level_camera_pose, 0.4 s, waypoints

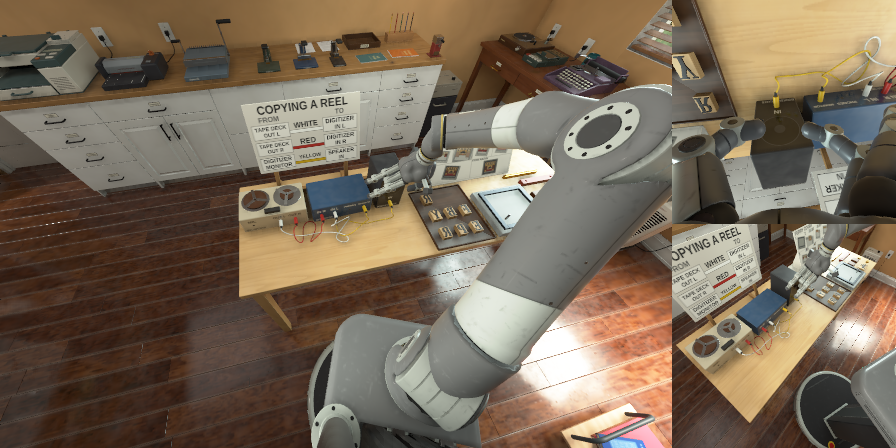R 237 640 593, -17 97 17, -98 -14 -15, 44, tips 0 -35 158, 30 125 156, 0 32 160, -30 123 159. Camera 811, 0 82 57, 100 0 0
R559660398483597517402486485044t500500500i500500500m500500500r500500500

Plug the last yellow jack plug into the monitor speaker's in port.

done
